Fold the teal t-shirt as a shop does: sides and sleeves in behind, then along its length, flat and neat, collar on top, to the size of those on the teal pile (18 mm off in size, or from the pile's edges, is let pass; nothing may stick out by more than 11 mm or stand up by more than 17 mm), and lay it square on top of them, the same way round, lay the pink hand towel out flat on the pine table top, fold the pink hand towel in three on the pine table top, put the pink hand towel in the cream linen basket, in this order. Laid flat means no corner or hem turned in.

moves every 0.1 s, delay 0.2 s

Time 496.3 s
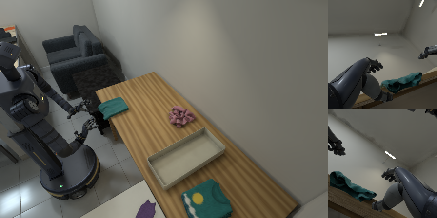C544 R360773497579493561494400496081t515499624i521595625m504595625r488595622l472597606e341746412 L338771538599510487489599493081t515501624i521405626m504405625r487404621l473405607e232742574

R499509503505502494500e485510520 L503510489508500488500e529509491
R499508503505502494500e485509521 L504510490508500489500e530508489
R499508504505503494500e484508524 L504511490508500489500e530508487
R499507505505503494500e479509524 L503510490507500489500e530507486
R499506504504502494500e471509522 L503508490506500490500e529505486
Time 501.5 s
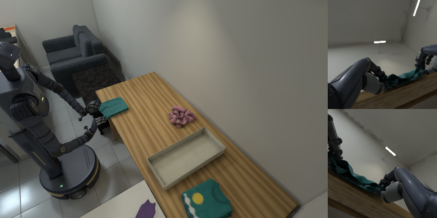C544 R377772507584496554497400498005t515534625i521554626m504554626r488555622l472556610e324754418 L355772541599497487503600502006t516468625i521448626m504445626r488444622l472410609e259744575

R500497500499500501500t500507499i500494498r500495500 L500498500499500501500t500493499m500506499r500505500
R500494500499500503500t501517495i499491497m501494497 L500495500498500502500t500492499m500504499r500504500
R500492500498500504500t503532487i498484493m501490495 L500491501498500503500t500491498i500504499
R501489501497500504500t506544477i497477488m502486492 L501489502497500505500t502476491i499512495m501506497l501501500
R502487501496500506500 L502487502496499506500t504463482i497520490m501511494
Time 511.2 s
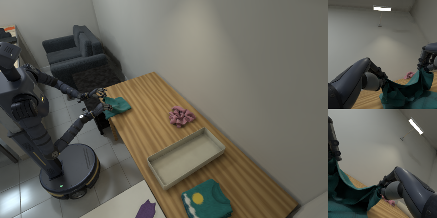C544 R391748516576545548538410524000t515540624i522552626m502547625r488547622l473549610e315755413 L371748551593534484463590476000t513457623i522450626m503450627r488453622l472415610e248736587

R490516494505500492500 L490516494505500492500
R491516494505500492500 L490516494506501492500
R492516494506500491500 L491516494506501492500
R492515494506500491500 L492515495505500491500
R491515495505500492500 L492515495505500491500
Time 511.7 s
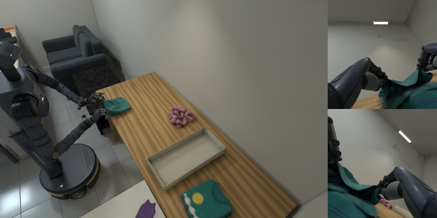C544 R386757513581527552523404515000t515540624i522552626m502547625r488547622l473549610e318753409 L365757547597521486477596486000t513457623i522450626m503450627r488453622l472415610e249738584

R493514496504500493500 L493514495505500493500
R494513496504500493500 L494512495504500494500
R494510497504500494500 L495510496503500495500
R496506498503500496500 L496507497502500496500
R498503499
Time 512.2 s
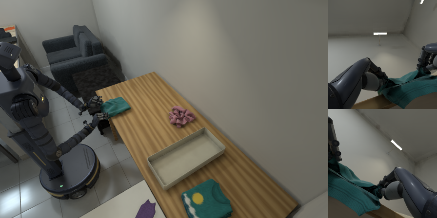C544 R382764510584510553508400505000t515540624i522552626m502547625r488547622l473549610e321753411 L361764545599508487491599495000t513457623i522450626m503450627r488453622l472415610e253742580

L500501500501500499500
hold
hold
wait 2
R501497500499500501500 L500497500499500502500
R502494501498500503500 L500493500498500504500
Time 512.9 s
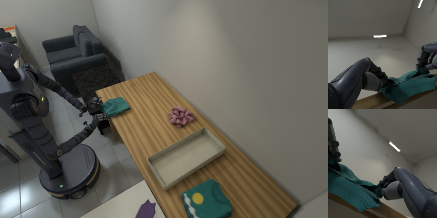C544 R381765510584507554506400503000t515540624i522552626m502547625r488547622l473549610e321753413 L361765544599505487494600497000t513457623i522450625m503450627r488453622l472415610e254743578

R502491501497500505500 L500490501497500505500
R502488501496500507500 L499488501496500506500
R504485502495500508500 L499486500495500507500
R504484503494500508500 L500485500495500508500
R505484503494500508500 L502484501494500509500
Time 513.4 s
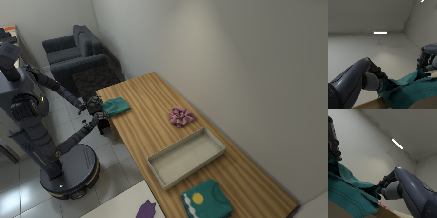C544 R382761510583516553514401508000t515540624i522552626m502547625r488547622l473549610e320753409 L361761544598512487487599492000t513457623i522450625m503450627r488453622l472415610e250741581

R506485503495500508500e487501499 L503485502494500509500
R506486504496500508500 L504486503495500507500
R505487504496500507500 L505488503496500506500
R504490503496500505500 L504491503497500505500
R503493501498500503500 L503494502498500504500
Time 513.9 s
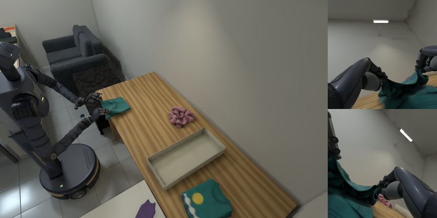C544 R385754512579534551529406518000t515540624i522552626m502547625r488547622l473549610e314753407 L362754545595526485472594482000t513457623i522450626m503450627r488453622l472415610e245737585

R501496501499500502500 L501496501
hold
R500500500 L500500500
hold
hold
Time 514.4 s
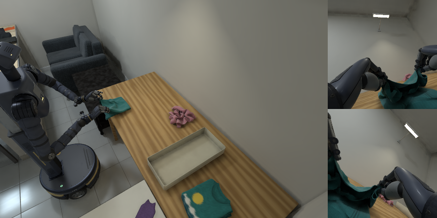C544 R386751513577541549535409522000t515540624i522552626m502547625r488547622l473549610e311754409 L363751546594531484466592479000t513457623i522450626m503450627r488453622l472415610e244736586

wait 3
R502497501499500501500 L502497501499500502500
R504493502498500503500 L505493503498500503500
R506488504497500505500 L508489505497500505500
R508485505497500506500 L510485507496499506500
R510483506496500506500 L511483508496500507500
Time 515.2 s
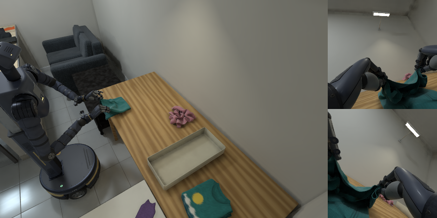C544 R388749513576543548536410523000t515540624i522552626m502547625r488547622l473549610e310754410 L364749547593533483464590477000t513457623i522450626m503450627r488453622l472415610e244736586

R512481507495500507500 L513482508495500507500
R513481507495500508500 L514482509495500508500
R512483508495500508500 L514482509495500508500
R512483508495500508500 L514482509495500508500
R513482508495500508500 L514482509495500508500
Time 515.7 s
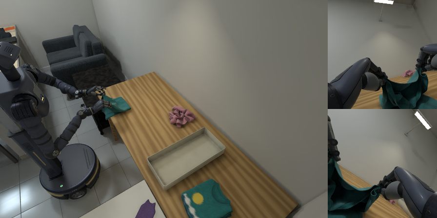C544 R393740517570556544548417530000t515540624i522552626m502547625r488547622l473549610e317755416 L371741551588543480452582470000t513457623i522450626m503450627r488453622l472415610e246734589

R514482509494500509500 L514483509495500508500
R514483509494500509500 L514483509494500509500
R514482509494500509500 L515483510494500510500
R515482509494500509500 L515483510494500509500
R516483510495500509500 L515484510494499509500
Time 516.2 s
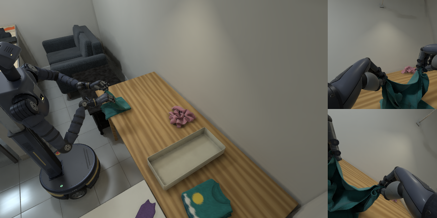C544 R400731522560571538560430538000t515540624i522552626m502547625r488547622l473549610e336751424 L379731556580554475440571462000t512456623i522450626m503450627r488453622l472415610e255724597

R516484510495500509500e530483522 L515485510495499510500
R516486510494500509500 L515486510495500510500
R517488510494500509500 L516488510494500509500
R517490511495500509500 L516491510494500509500
R517491512495500509500e524476517 L517492510494500509500
